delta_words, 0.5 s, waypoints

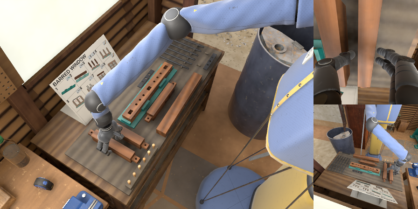R -219 1171 549, 1 100 0, -52 1 -85, 60, tips 0 -42 176, 15 40 178, -15 40 178. Base. Camera 1239, 0 83 56, 100 0 0

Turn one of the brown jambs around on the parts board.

R right 0 tipaway 0 close 14t500507500i500492500m500492500 B500500500
